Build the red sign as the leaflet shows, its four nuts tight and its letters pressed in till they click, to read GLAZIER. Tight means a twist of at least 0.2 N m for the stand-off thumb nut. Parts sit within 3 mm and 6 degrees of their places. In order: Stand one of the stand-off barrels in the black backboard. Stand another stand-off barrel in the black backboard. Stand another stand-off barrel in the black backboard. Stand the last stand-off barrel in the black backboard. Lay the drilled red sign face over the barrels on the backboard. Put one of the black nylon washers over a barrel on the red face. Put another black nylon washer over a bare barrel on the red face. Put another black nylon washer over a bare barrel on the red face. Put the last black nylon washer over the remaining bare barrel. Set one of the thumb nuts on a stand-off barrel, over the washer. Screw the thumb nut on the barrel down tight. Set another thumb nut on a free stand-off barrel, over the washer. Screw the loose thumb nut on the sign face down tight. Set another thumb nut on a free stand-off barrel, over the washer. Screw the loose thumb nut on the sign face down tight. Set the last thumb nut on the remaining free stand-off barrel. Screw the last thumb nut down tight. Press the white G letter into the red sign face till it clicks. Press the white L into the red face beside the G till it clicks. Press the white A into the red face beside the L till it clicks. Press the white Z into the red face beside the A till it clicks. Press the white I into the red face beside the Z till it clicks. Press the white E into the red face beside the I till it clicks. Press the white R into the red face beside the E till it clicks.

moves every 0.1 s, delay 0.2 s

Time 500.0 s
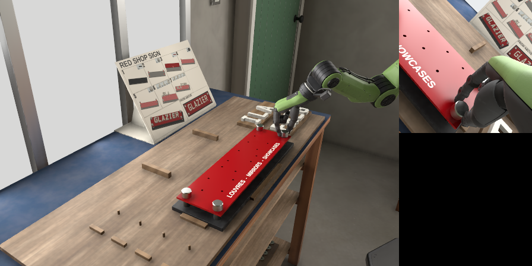C527 R571629505500600500403500525003t505534625i525558626m506545569r490542562e657604532

Rt511510497i495490496
Rt511511497i497489496
R500500499
Rt505498500i498503500
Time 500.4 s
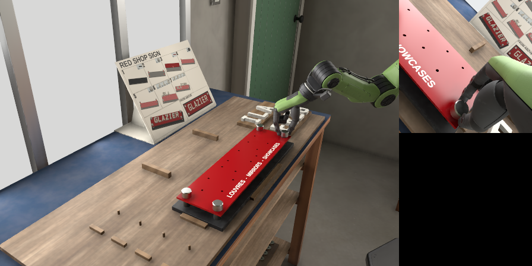C527 R571629505500600500403500525007t509530625i518560626m506545569r490542562e657604532

Rt503495500i498506500
Ri499506500
Rt498498500i504504500
Rt491501500i509500500
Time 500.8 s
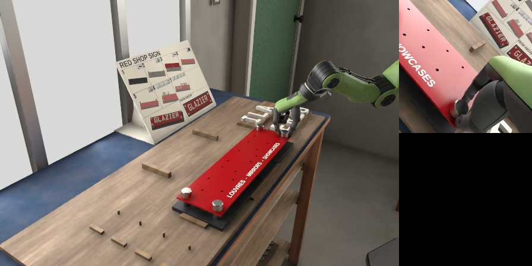C527 R571629505501600500403501525013t513526625i516563626m506545569r490542562e657604532

Rt487505500i513495500
Rt488507500i511493500
Rt496509500i505492500
Rt504511499i497490498
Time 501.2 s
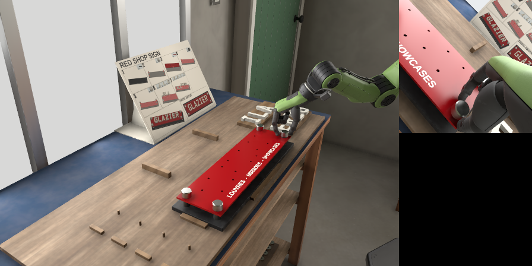C527 R571629505501600500403501525013t505526625i525564626m506545569r490542562e657604532

Rt510513498i493487496
Rt511507499i493490497
hold
Rt511506500
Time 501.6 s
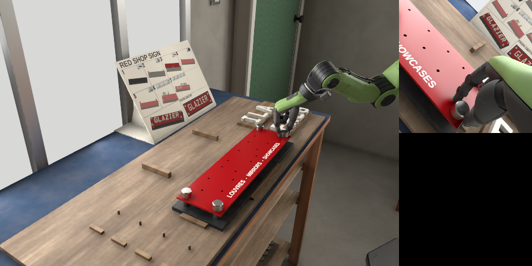C527 R571629505501600500403501525000t502537624i528557626m506545569r490542562e657604532

Rt510507499i495490496
Rt511508498i494490496
Rt511509497i494490495
Rt511510497i495490496
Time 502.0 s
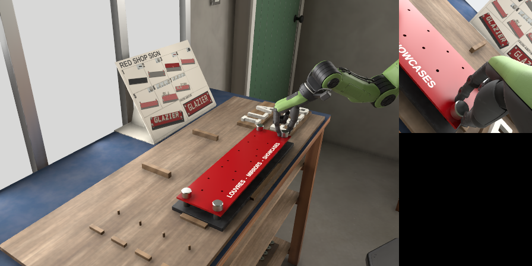C527 R571629505500600500403500525004t505533625i525559627m506545569r490542562e657604532

Rt511511497i496489496
Rt511512496
Rt505498500i497502500
Rt504496500i499505500
